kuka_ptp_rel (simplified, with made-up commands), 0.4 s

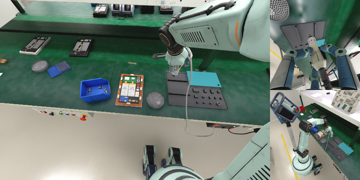R joints -17 7 105 -38 52 72, 478 32 213, 29 -36 -88, 77 -47 44, 29, tips 0 -15 144, 22 12 145, -23 14 146. Torso joints 160. Base. Head 5 58. Camera 49 216 636, 53 5 -85, 9 -100 0

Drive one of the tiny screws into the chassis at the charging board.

PTP_REL {A1 -8.32, A2 -3.04, A3 10.24, A4 -2.96, A5 -0.50, A6 11.92}
GRIP(14.0)
SET_thumb({thumb_x 0.0, thumb_y 1.0, thumb_z -0.7})
SET_index({index_x -0.9, index_y 0.9, index_z -1.7})
SET_middle({middle_x 0.7, middle_y -0.7, middle_z -1.8})
